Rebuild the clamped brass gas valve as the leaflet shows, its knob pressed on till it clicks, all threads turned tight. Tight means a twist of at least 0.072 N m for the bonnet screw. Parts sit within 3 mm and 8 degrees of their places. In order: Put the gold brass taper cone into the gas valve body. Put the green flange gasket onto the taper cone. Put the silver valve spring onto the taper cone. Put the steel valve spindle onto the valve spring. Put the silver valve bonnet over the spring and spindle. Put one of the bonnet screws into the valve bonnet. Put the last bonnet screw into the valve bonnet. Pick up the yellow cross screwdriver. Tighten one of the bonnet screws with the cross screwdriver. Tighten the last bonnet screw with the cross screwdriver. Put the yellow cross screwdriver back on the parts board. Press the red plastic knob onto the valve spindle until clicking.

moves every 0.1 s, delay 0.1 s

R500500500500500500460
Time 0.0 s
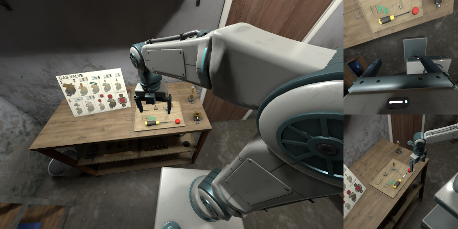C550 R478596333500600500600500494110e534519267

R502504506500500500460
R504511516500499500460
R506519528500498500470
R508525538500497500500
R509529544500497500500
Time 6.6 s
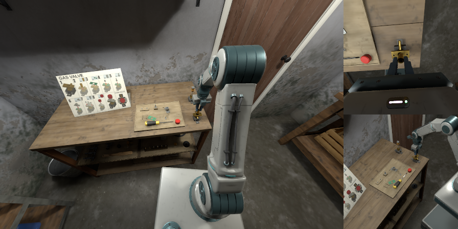C550 R543651385500600500599500515017e536536317

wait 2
R500502499
R500505499
R499509499
R499512499
R499513500
R500510500
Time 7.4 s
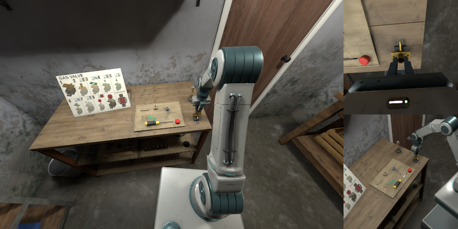C550 R542655385500600500599500515017e536538320

hold
R500499500
R500495500
R500492500
R500491500
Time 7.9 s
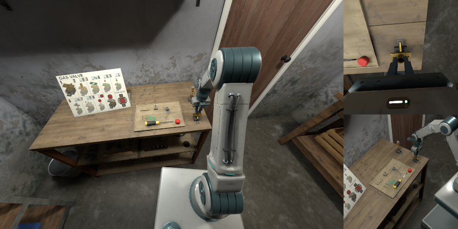C550 R542655385500600500599500515017e536538320

R500491500
R500493500
hold
R500500500
R500503500
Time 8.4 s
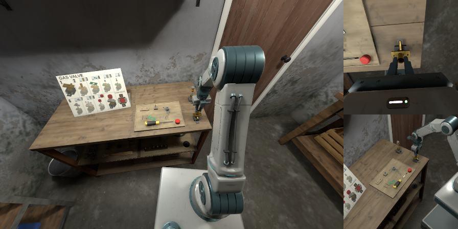C550 R542652385500600500599500515017e536537318

R500506500
R500509499
R501510500
R501509500
R500508500
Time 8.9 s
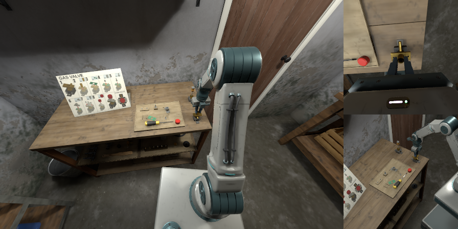C550 R543656385500600500599500515017e536538320

R500508500
R500507500
R500506500
hold
hold
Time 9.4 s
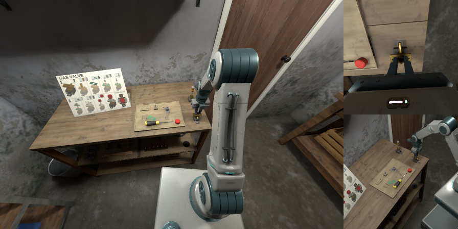C550 R542659385500600500599500515017e536539322

R500502500500500500518
hold
hold
hold
R499498500500499500503
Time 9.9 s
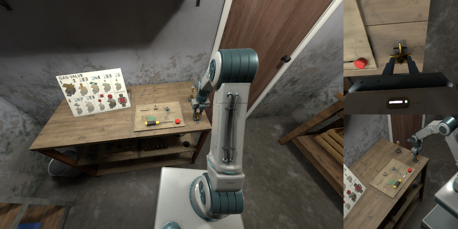C550 R542660385500600500599500515035e536540322

R496490500500498500500
R490481500500496500500
R477476500500492500500
R463478499500488500500
R451484499500484500500
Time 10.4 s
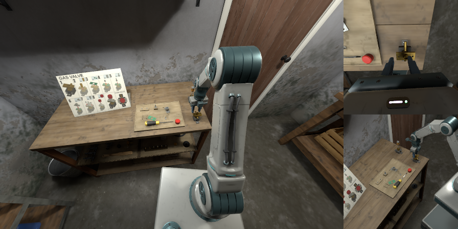C550 R534651385500600500597500525038e533536317

R445491499500482500500
R442496500499481500500
R440499500499481500500
R440501500500481500500
R441503499500481500500
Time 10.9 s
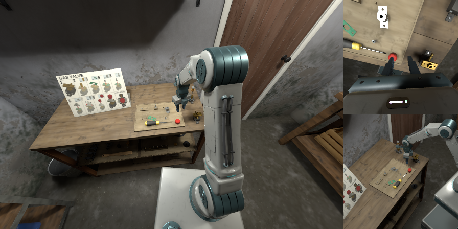C550 R505649384500600500584500555038e524537317

R441504499500481500500
R441505500500482501500
R442508500500482501500
R443510500500481500500
R445515500500481500500
